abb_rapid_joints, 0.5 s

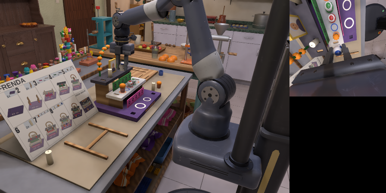R joints 14 33 74 0 73 73, 530 -118 250, 0 0 -100, -100 -5 0, 29. Torso joints 502. Base. Camera 11 779 595, 36 -82 -44, -91 -41 4
MoveAbsJ [14.2,32.6,74.2,0.2,73.3,72.8], vmax, fine, tool0;
g_MoveTo 29.0;
Set_torso [501.7];
Set_base [0.0,0.0,0.0];

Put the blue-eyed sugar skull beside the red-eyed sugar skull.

MoveAbsJ [19.2,39.9,75.7,-0.2,64.5,86.0], vmax, fine, tool0;
g_MoveTo 24.2;
Set_base [0.0,-0.2,0.0];
